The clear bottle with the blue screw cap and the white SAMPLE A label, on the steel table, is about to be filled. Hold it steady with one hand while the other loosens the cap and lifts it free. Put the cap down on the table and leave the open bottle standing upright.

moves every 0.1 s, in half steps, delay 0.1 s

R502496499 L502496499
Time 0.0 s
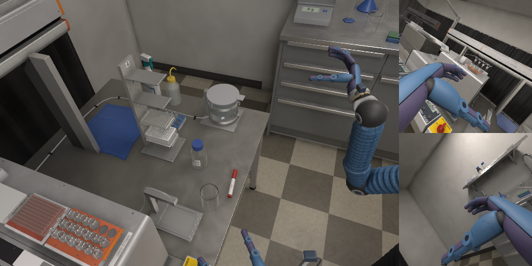C548 R596647452425497566564469571116t515473639i523611642m506611642r489611637e656774409 L501677310440512579580518558116t515527639i523389642m506389642r489389637e588777222

hold
Rr500488501
Rr499450491
Ri501500500r500428464
Rr502439437
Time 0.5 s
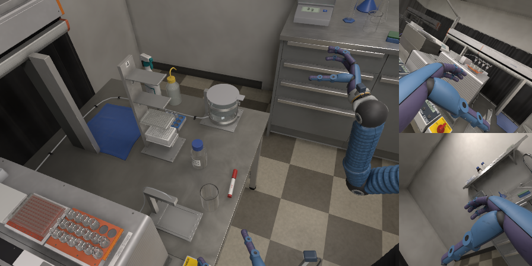C548 R596647452425497566564469571116t515473639i523611642m506611642r489576634e656774409 L501677310440512579580518558116t515527639i523389642m506389642r489389637e588777222

Rr502472445
Rr502494471
Rr501500492
hold
R485498507499498494500t500503501i500496500m500496500r500500499 L505504522500498500500t500497501i500504500m500504500r500504500
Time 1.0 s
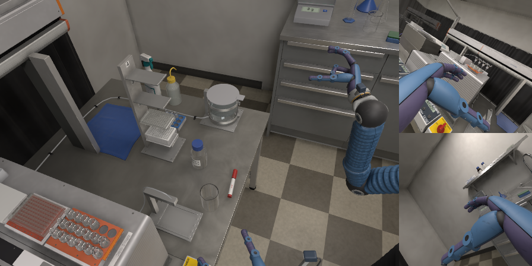C548 R596647452425497566564469571116t515473639i524611642m506611642r491531571e656774409 L501677310440512579580518558116t515527639i523389642m506389642r489389637e588777222

R458500519497492484500t500507502i500493500m500493500 L509514555501494497500t500496501i500503500m500501500r500505500
R436504529494488476500t500509502i500490500m500490500e482474528 L513522586500492496500t500485505i500509502m500505501e512516589
R426506531492488473500t500511502i500490500m500490500e477468532 L515524601500492496500t500500501i500502500m500502500r500501500e506508587
R422506526493486470500t500509503i500490500m500489500e474466529 L515526603502490495500t500502500m500502500e490496561
R419506521493486470500t500510502i500490500m500489500e470464527 L515530603501490493500e473482538
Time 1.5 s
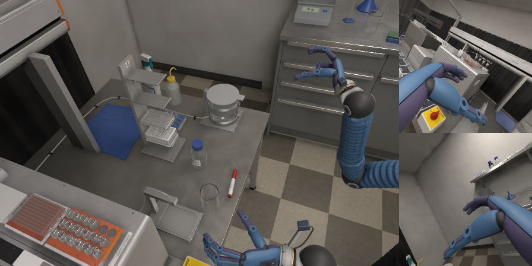C548 R581650458421514560551462577100t515483641i524598642m506599642r491531571e652769414 L504683329436513576577515562109t515519642i523396643m506394642r490393637e590780238

R417506515493486470500t500509500i500495500m500495500e469464525 L513530602501492493500e466476533
R415508512493486470500i500495500m500495500e468462521 L510532601501492493500e464472536
R415510510493484470500t500501498i500496500m500496500e466462517 L510532601499492494500e456466535
R416510507493484470500t500499499e462462513 L510532601500492496500e442454528
R416512503493486470500e460462509 L510532601502490495500e431442527
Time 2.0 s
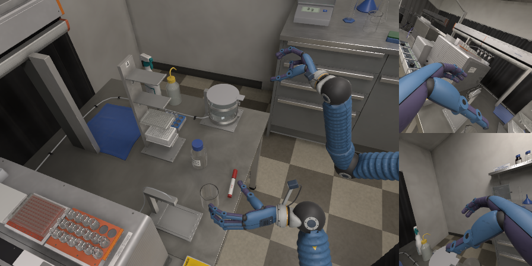C548 R558655462422540548530457585083t515491644i524588642m506588642r491531571e643758421 L506692356430516570571511569113t515523640i523394642m506394642r490393637e581773249

R415516497493486470500t500504498e461462506 L509534597501490493500e451452546
R414516495494486472500t500503500e462462504 L507536598499492494500e487476574
R414518490492486473500t500503501i500498500m500498500r500500499e461462500 L508538600499492494500e513492588
R415518488491484471500t500501500i499500500m501500500r500500499 L505538599501492493500e522494593
R417520482493484470500i500501500m500501500r499500500 L501538596501492493500e523492590
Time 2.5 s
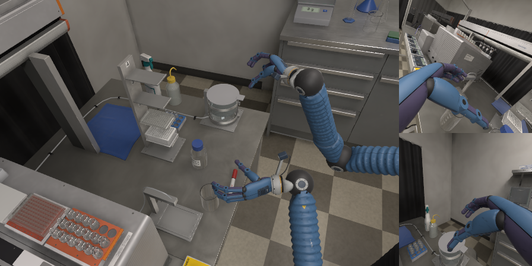C548 R535662462430563535507458591076t515495642i524586642m506586642r491531570e632747423 L508703384425519563565506576113t515523640i523394642m506394642r490393637e574764265

R418522478493486470500i500501500m500501500r500500501 L501544596501492493500e524488588
R417524476493486470500 L499546595501490493500e518480584
R420524473494486472500 L495548592501492493500e489456568
R421530472494486472500e462460489 L492552589499492494500e463434554
R422530467494486472500e474450510 L484558582500492496500e454424549
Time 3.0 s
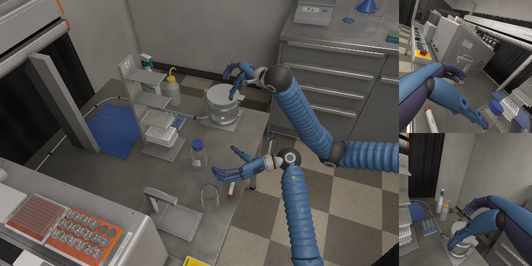C548 R514671456447582522485466593076t515496642i524587642m506587642r491531571e620735421 L507717409421523556558502581113t515523640i523394642m506394642r490393637e577758287

R425532466494486472500e473448508 L476566572500492496500e460424549
R430534466491486471500e467452495 L467568554499494494500e466432537
R429536459491484471500e470446501 L462562532e470444520
R431540459494486472500e469448494 L471544513e477466508
R436544461494486472500e463456477 L487516501e490486502
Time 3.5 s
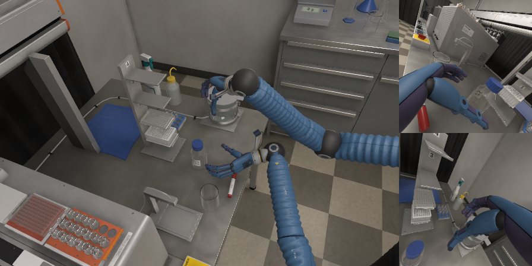C548 R495682447470595510465479591076t515496642i524587642m506587642r491531571e612721422 L499735425418525552553501585113t515523640i523394642m506394642r490393637e567740298

R440548459492486473500
R445550461492486473500 L501494497
R456556465495486474500
R468558473494488476500
R483542486495492485500 L502496499
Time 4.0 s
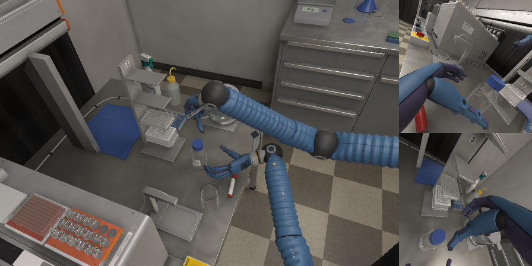C548 R481698438495600501450496587076t515496642i524587642m506587642r491531571e602711414 L498737425419526552554500584113t515523640i523394642m506394642r490393637e565738298

hold
R503500497
hold
R501496497
hold
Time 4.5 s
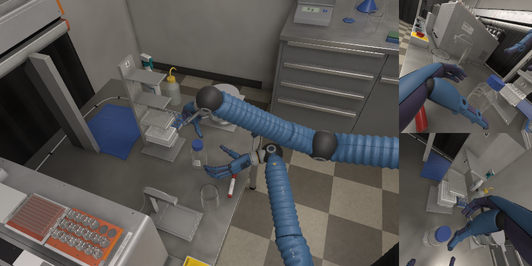C548 R480702436500600500448500585076t515496642i524587642m506587642r491531571e600710412 L498737425419526552554500584113t515523640i523394642m506394642r490393637e565738298

R501494497 L501496497
R501492497 L503494497
R503490497 L503492497
hold
R501496497
hold
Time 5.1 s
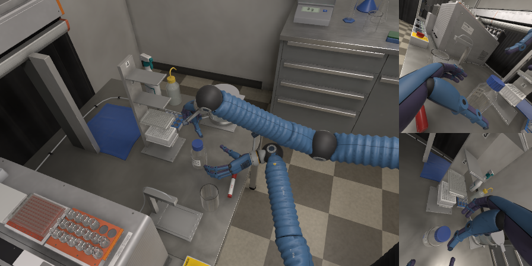C548 R480701436499600500448500585076t515496642i524587642m506587642r491531571e600710412 L499736425419526552554500584113t515523640i523394642m506394642r490393637e565738298

hold
hold
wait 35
R505502491t500501500m500499500 L480502509e489470514
R507510486 L459508521e476442524
R506518489t500506502i500497500m500497500r500500499 L449508527e477430532
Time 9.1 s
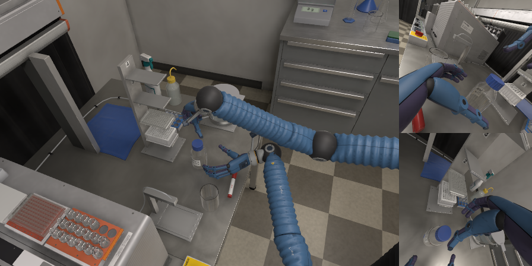C548 R481702435499600500448500585075t515497642i524587642m506587642r491531571e601710411 L496737427419526552554500584113t515523640i523394642m506394642r490393637e564736298

R503520492t500501500i500499500m500499500 L450512529e487438539
R504518494t500502501i500499500m500499500 L449508527e503452545
R504520494t500498499i500499500m500499500 L451510528t500493502i500502500m500501500r500502500e520474550
R502520495r500500501 L455508531t500483501i500505500m500505500r500505500e534488557
R500520496 L460510529i500505500r500505500e542494560
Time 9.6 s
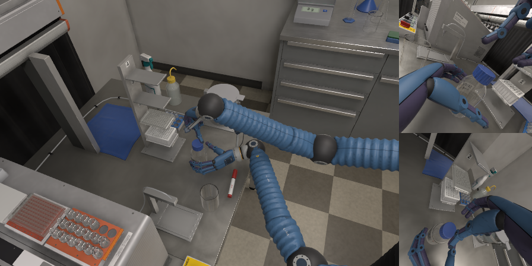C548 R481709434499600500448500585071t515499643i524585642m506585642r491531570e602715411 L482741436419526552554500584109t515519641i523395642m506394642r490394637e562721308

R501520497i500499500 L472508526i500505500m500505500r500505500e542494555
R503518497502502499500 L483504521t500500499i500505500m500505500r500505500e540494550
R503512497502510499500 L493502510t500503500i500505500m500505500r500505500
R501498497500520500500 L498498501t500504498i500505500m500505500r500505500
R500494496500524500500 Lt500505500i500505500m500505500r500505500
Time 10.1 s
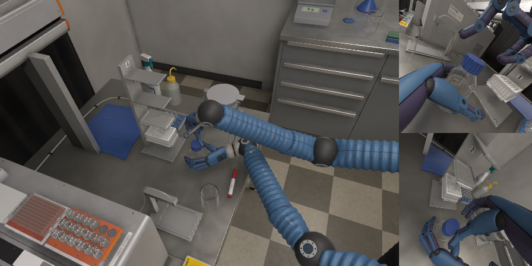C548 R481714434500600500452500588071t515499642i524584642m506584642r491531571e603718410 L476743442419526552554500584089t515508643i523404642m506403642r490403637e570720319

R501496497500524500500 Lt500504501i500505500m500505500r500505500
R501496497500524500500 Lt500502500i500499500m500505500r500505500
R501496497500524500500 Lm500505500r500505500
R501494497502524499500 Lm500505500r500505500
R501496497502524499500 Lm500505500r499500500
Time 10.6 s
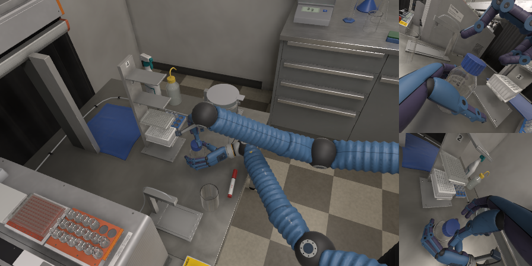C548 R481714434500600499474500596071t515499642i524584642m506584642r491531571e600715406 L476743442419526552554500584090t515514643i523406642m506411642r490410637e570720319

R501494497500524500500 Lm500505500r500498500
R503496497500524500500 Lt500499500m500505500r500498500
R501496497502524499500 Lm500505500
R501496497502526499500 Lm500505500
R501494497500526500500 Lm500505500
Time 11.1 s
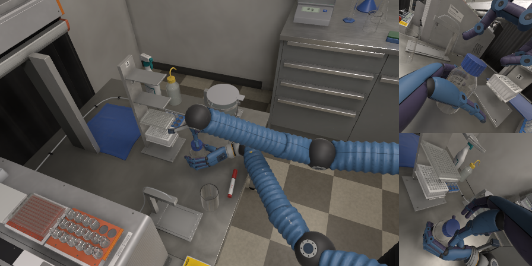C548 R481714434500600500496500600071t515499642i524584642m506584642r491531571e596711402 L476743442419526552554500584085t515512642i523405642m506419642r489409637e570720319

R501494497500524500500 Lm500505500
R501496497500524500500 Lm500505500
R503496497500524500500 Lm500505500
R503494497502524499500 Lm500506500
R501496497502522499500e481472473 Lm500506500
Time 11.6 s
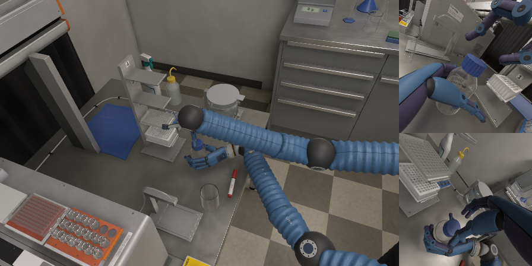C548 R481714434500600499520501598071t515499642i524584642m506584642r491531571e593705398 L476743442419526552554500584081t515512643i523405642m506426643r489409637e570720319

R501496497500514500500 Lm500506499
Lm500506499
Lt500494502i500503500m500502499r500501500
Lt500479505i499512500m500505498r500503500
Lt501465505i499519499m500508497r500505500
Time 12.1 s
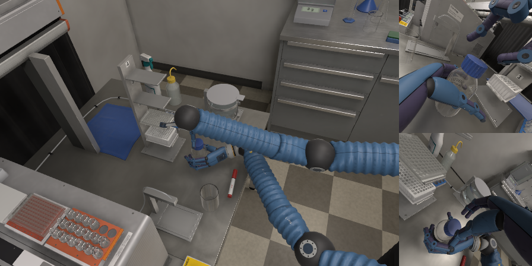C548 R481714434500600499528501596071t515499642i524584642m506584642r491531571e591703395 L476743442419526552554500584074t515509644i523407642m506432642r489410637e570720319

Lt501466503i499518499m500511496r500505500
L502496495t501476500i499514498m500518493r500505500
R503496497 Lt500477499m500520493r500504500
Lr500504500
Lt501475500
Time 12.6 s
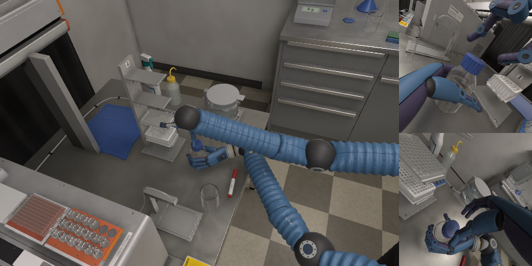C548 R481714434500600499528501596071t515499642i524584642m506584642r491531571e591703395 L476743441419526552554500584054t515494646i522419641m506430643r490415638e570720319

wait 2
R498518496 Lt501474501i500511500r500504499
R496538495t500502500i500498500m500498500e503504501
R497542497t500505501i500495500m500495500e504502509
R500530500i500495500m500495500e506498513
R503516497t499505501i500495500m500495500e502498505
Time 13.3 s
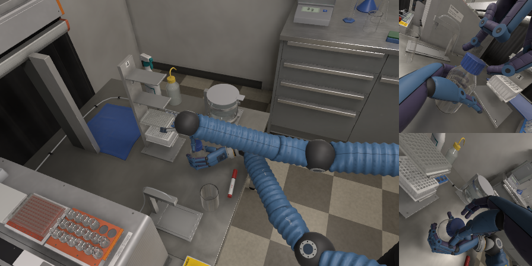C548 R480721434500600500528500596066t515501643i524582642m506582642r491531571e592705396 L476743441419526552554501584056t515496646i522419641m506430643r490415637e570720319

R503502497t499505501i500495500m500495500e498494501
Rt500499500i500495500m500495500 Lt500475501r500504500
Ri500495500m500495500 L500494496
Ri500495500m500495500
Ri500495500m500495500
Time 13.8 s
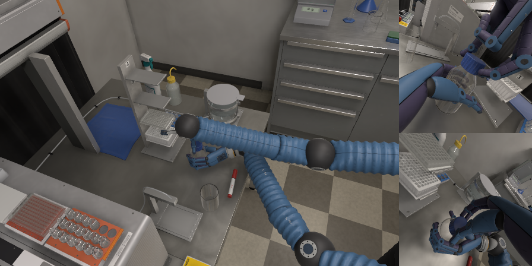C548 R480723433500600500528500596056t515503643i524574642m506574642r491531571e593705398 L476743441419526552554501584056t515496645i522419641m506430643r490415638e570720319

Ri500495500m500495500
Ri500495500m500495500
R501496497502498499500i500495500m500495500
R501496497502484499500i500499500m500499500
R503496497500468500500t500515503i499494498m500495498r500500498
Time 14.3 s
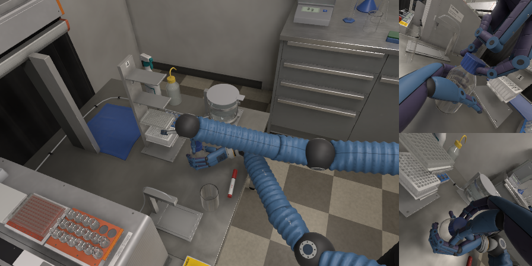C548 R480723433500600500527500596051t515502643i524567643m506567643r491531571e593705398 L476743441419526552554500584056t515496645i522419641m506430643r490415638e570720319

R503496497498446501500t500529503i498488496m500489495r500500496
R502496499501428502500t500539502i498482494m500484493 Lt501476501
R502496499501410502500t497536501i498481493r500500496
R499498498500398500500t495536500i498479493m500484493r500501496e553548559
R499498498498392501500t493534500i498478493
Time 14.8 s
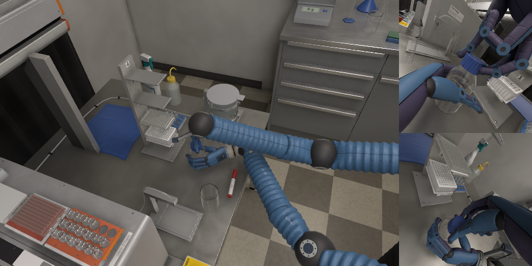C548 R481723433500600500474500597044t520508646i523569643m505565642r491531567e601717408 L475743441418526551553500585057t516497645i522419641m506430643r490415638e570720319

R501498497499392503500r500501497 L504496498
R501498497499392503500t501534500m500482492r500501497
R501498497498394501500 Lt500476501m499520493
R501498497498394501500t505533500r500501497
R501498497496394502500
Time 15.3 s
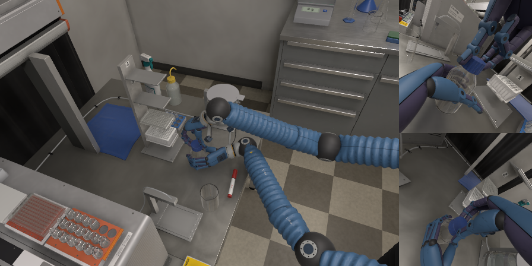C548 R480723433501600501405501532044t511508645i523568643m505567643r491533561e612723421 L476743441419526552554500584057t515497645i522419641m506431643r490415638e570720319

R501498497496394502500t506533500r500501498
R501498497496394502500r500502498
R501498497498394501500
R501498497498396501500t503526502i498484495m500487495
R502496495498410501500t500509501i500494498m500495498r500499501
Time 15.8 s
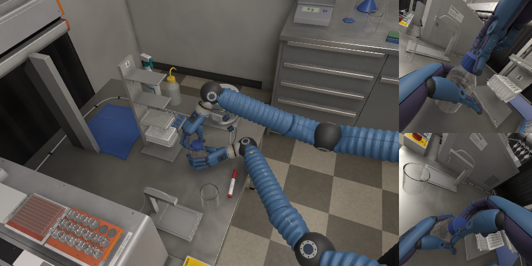C548 R480723434501600501421501439045t514507644i523568643m505566643r491535558e608710423 L476743441418525552554501584058t514497645i522419641m506430643r490415638e570720319

R505496496498430501500t499500500i500501500m500501500 Lt502476502i500511500
R505496496498460501500t499500500
Rt500500501i500501500m500501500
hold
Rt500498500i500502500m500503500
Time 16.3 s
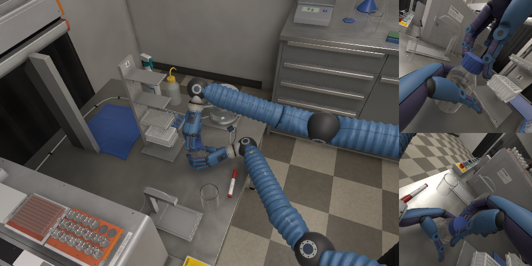C548 R480723434500600500462500407050t513505644i523570643m505568643r491535559e599692418 L476743441418526552554501584057t514496645i522418641m506431643r490415638e570720319

Rt501493498i500508499m500509499r500499503 L501494497
Rt502489497i500512499m501515498r500498507
Rt502492498i500509499m501511499r500497508
Rt501498499i500504500m501505500r500499507 L501496497502500499500
Rt500502500r500499505
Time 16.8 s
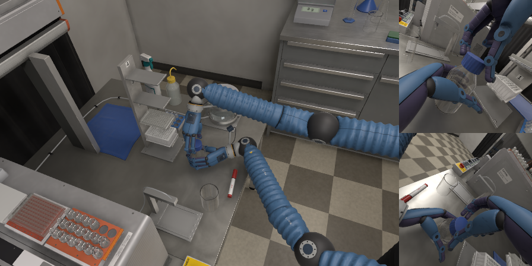C548 R480723433500600500462500407072t515495642i524582642m506582642r491532565e599692418 L476743441419526552554501584056t515496645i522418641m506431643r490415638e570720319

Rt500503500m500499500
Rt500503501m500499500
R502496495500506500500t500503500
R500496496500534500500
R501496497502568499500t500502500
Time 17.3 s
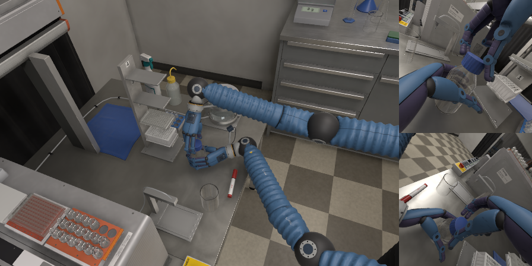C548 R480722433500600500461500408068t515499643i524582642m506582642r491531570e599693418 L476743441419526552554500584056t515496645i522418641m506431643r490415638e570720319

R502496499500590500500
R501494497500600500500
R501496497500604500500
R502494495501604502500
R502496495501606502500
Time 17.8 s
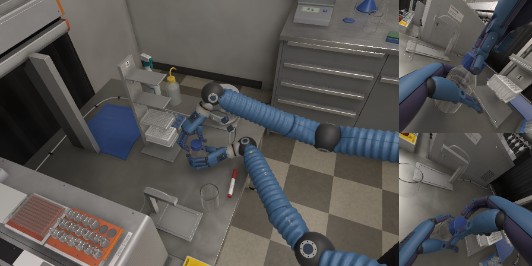C548 R480722434501600500406501465065t515502643i524582642m506582642r491531570e611715424 L476743441419526552554500584056t515496645i522418641m506431643r490415638e570720319

R500496496501608502500
R500498496500608500500
R501496497502610499500t500501500i500499500m500499500
R501496497504610498500t500505501i500495500m500496500
R501496497504610498500m500495500e448464442
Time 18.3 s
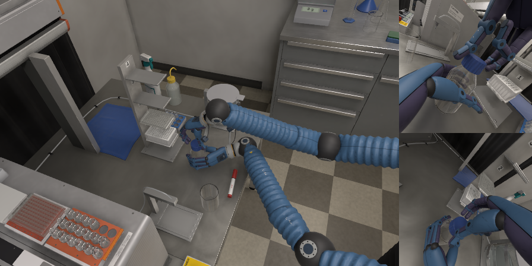C548 R480722433500600498420501560065t515502643i524582642m506582642r491531570e611722419 L476743441419526552554500584056t515496645i522418641m506431643r490415638e570720319

R500496496501610497500t500505501i500495500m500495500
R500496496501608497500t501499500i500495500m500495500
R502496495503574497500t501499500i500495500m500495500 Lt499477501i500511500m499519493
R503496497503530497500i500495500m500495500 L503496497
Ri500495500m500495500
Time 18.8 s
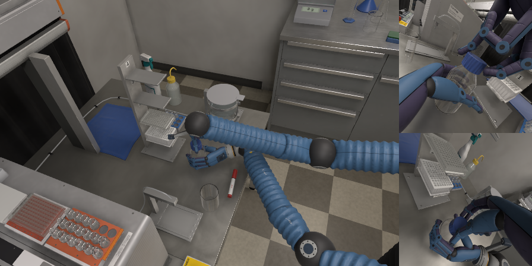C548 R480722433499600499499501600055t515504643i524574642m506574642r491531570e597712404 L476743441419526552554500584056t516496645i523418641m506431643r489416638e570720319

R502496499502498499500i500495500m500495500 L504496498
R501496497502474499500i500495500m500495500
R500496496502442499500t500503501i500498500m500499500e530532537 L501496497
R501496497500414500500t500517503i499492498m500494498r500501498
R501496497498396501500t500532502i498486495m500488495r500500496
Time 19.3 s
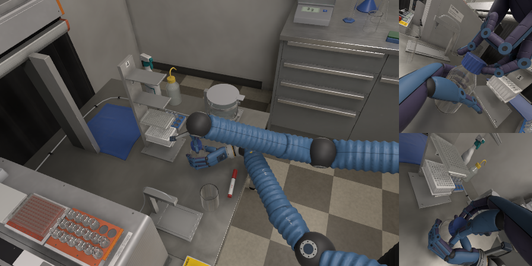C548 R480722433500600500482500598050t515503643i524569643m506568642r491531570e600715407 L476743441419526552554500584057t515496645i522418642m505431643r489416638e570720319

R503496497498390501500t501538501i498482494m500484493r500500496
R503496497500390500500m499483493r500500496e543518553
R501498497498388501500t502535500i498480493m499481492r500501496
R502496499498388501500 L500496496
R502496499496390502500r500501497
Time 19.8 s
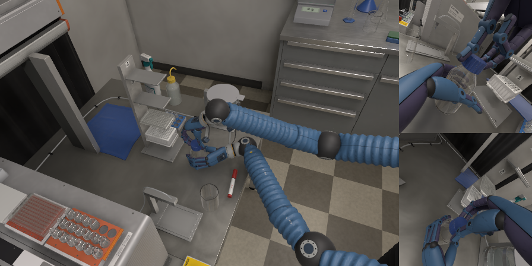C548 R480722433501600501407501538044t514509645i524568643m506569642r491532564e612721422 L476743441419526552554500584057t515497645i522418642m505431643r489416638e570720319

R500498500496394502500t503535500i497480493r500501497
R499498498496394502500
R500496496498394501500t503533501i497481494m500482493r500501497
R500498496498400501500t501516501i499491497m500491497r500500499e457402491
R500498496498412501500t499500500i501500500m500501500r500499502e457384493
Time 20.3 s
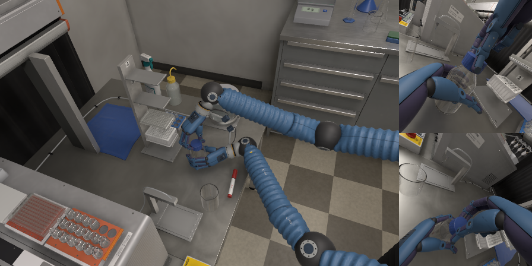C548 R480722433501600501418501443045t514509645i524568642m506568642r491534560e609710424 L476743441419526552554500584057t515497645i522418642m505431643r489416638e570720319

R502496499497422499500t499500500i500501500r500499502 L504496498
R504496500497448499500t500501500i500501500m500501500
R505496496498478501500t500501500i500501500m500501500
Rt500499500i500501500 L504496498
Rt500496500i500505500m500506500r500500501
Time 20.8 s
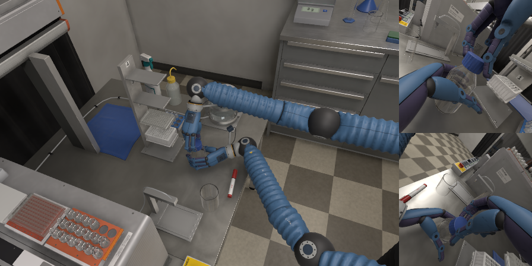C548 R480722434500600500462500407050t514506644i524571643m506570643r491533561e600689421 L476743441419526552554500584057t515497645i523418642m506431643r489416638e570721319

R503496497t500491498i500511499m500512499r500499505 L502496499
Rt500490498m500510500r500499507
Rt500495499i499506500r500499507
Rt501500500
Rt501503500r500500502
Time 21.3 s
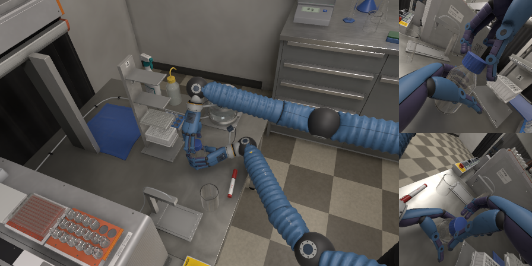C548 R480722433500600500462500407071t514496642i524582642m506582643r491531568e600689420 L476743441419526552554500584057t515497645i523418642m505431643r489416638e570720319

R503496497t500504500r500500501 L503496497
R503496497500510500500r500500501
R503496497500540500500e524542529 L501496497
R503498497500568500500t500501500
R502498495500588500500e544602520
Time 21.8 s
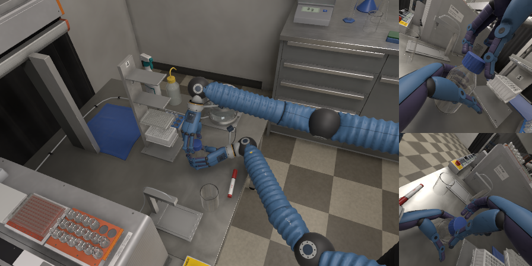C548 R480722433500600500451500413066t515501643i523582642m506582643r491531570e603693424 L476743441419526552554500584057t515497645i523418642m505431643r489416638e570720319

R500496496500600500500e537604499 L501496497
R500496496501606502500
R501494497501606502500 L501496497
R501496497501604502500
R501498497501604502500
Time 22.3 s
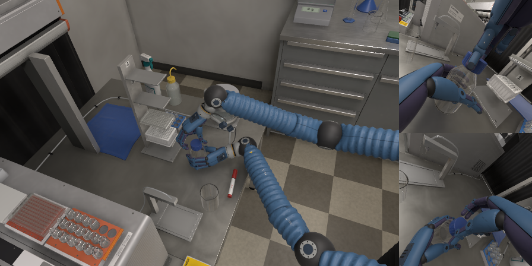C548 R480722433501600500401501485066t515502643i523582642m506582643r491531570e614716428 L476743441419526552554500584057t515497645i523418642m505431643r489416638e570720319

R500498496502602499500
R500496496502602499500t500501500m501499500
R500496496502604499500t500504501i500496500m501496500e461480458 Lt501476501i499511500m500518494r501502500
R501496497504606498500t500505501i500495500m500494500
R502494499503608497500t500505501i500495500m500494500
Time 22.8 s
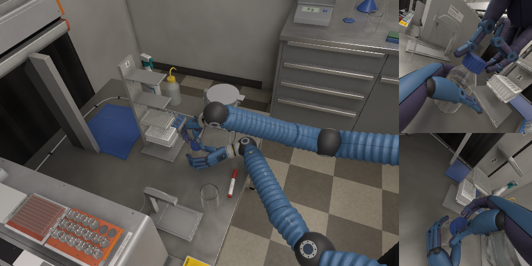C548 R480722433499600498431501573063t515503643i523581642m507581643r491531570e610718421 L476743441419526552554500584057t515497645i522418642m505431643r490416638e570720319

R500496496501610497500t501499500i500495500m500494500 L503496497
R500496496504582498500t501499500i500495500m500494500
R502496495505538498500i500495500m500494500
R504496498503510497500i500495500m500494500
Ri500494500m500494500 L504496498
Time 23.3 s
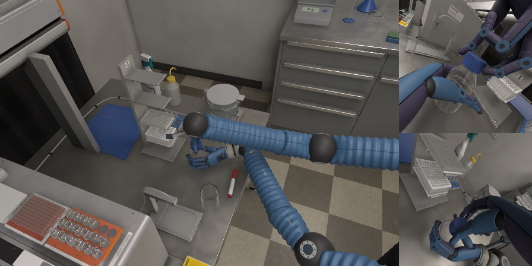C548 R479722433499600500501500600054t515503643i523573642m506571643r491531570e598709407 L476743441419526552554500584058t515497645i522417642m506431643r490416638e570720319

R501496497500480500500i500494500m500499499e508504514
R501496497500448500500i500494500 L501496497
R501496497500418500500t500507501i500496499m500495498
R503496497500400500500t500522503i499491497m500488497r500501497
R503496497498392501500t501536502i498485494m499483494r500500496e552534562
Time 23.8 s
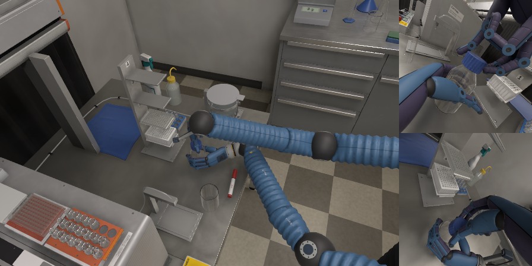C548 R479722433500600500468500595050t515503643i524567643m506568642r491531570e603713414 L476743441419526552554500584058t515497645i522417642m506431643r490416638e570720319

R501496497498388501500t501538501i498482493m499482492r500500496
R502498499498388501500t501537500i498481493m499479491r500501496
R502498499498388501500r500501496
R501498497498390501500
R500498500496392502500t501536501r500501497
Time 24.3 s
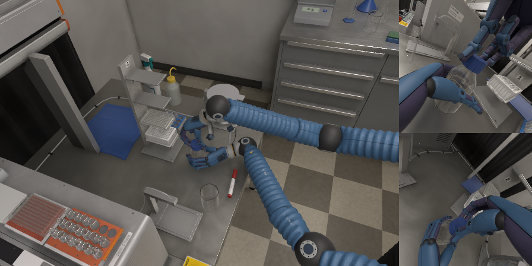C548 R480722433501600501402501522045t515507644i524567642m506567643r491533564e614717427 L476743441419526552554500584058t515497645i522417642m506430643r490415638e570721319

R499496498496394502500 L500496496
R499496498496396502500r500501497e465430490
R501496497496402502500i497480493r500501497
R502494499498412501500
R501494497498420501500r499502498e438392449 L503496497
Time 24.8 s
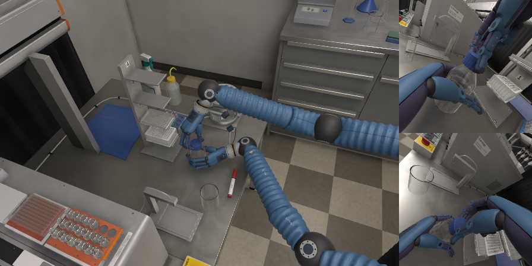C548 R480721433501600501426501433044t514508644i525567642m506567643r491534559e608703427 L476743441419526552554500584058t515497645i522417642m506430643r490415638e570720319

R503490497498436501500
R503482497500466500500
R505474496
R505464498500500500500
R505460498 Li500512500r499502500
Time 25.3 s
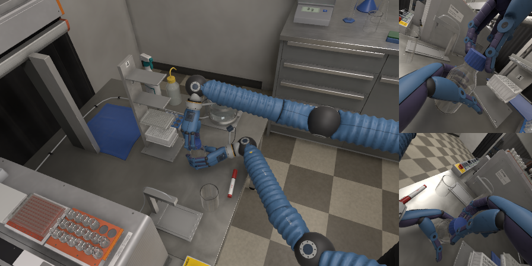C548 R479719433500600500463500407044t514508644i525567642m506567643r490536558e599686420 L476743441419526552554500584058t515497645i522417642m506430643r490415638e570720319

R502458495
R502466495
R505480496t504535501
hold
hold
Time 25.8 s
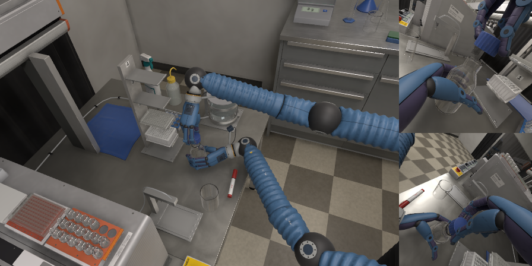C548 R479711433500600500462500407044t514508644i525567642m506567643r490536558e598682420 L476743441419526552554500584058t515497645i522417642m506431643r490415638e570721319

hold
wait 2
R504496494
hold
R505496496
hold
